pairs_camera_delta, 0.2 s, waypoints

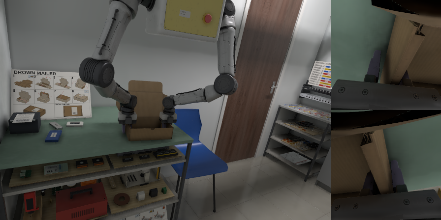R 6 115 1206, -13 94 31, 93 1 36, 22. L -220 114 1118, -13 94 31, 93 1 36, 22. Base. Camera 1332, 13 -94 -31

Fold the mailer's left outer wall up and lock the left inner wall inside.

R: position x=+0 y=+2 z=+1 rotation rx=-0.2 ry=-0.2 rz=+0.3 grip=-1 | L: position x=+1 y=+1 z=+0 rotation rx=+0.3 ry=+0.1 rz=-0.1 | base forward=+0 left=+0 turn_left=+0.0
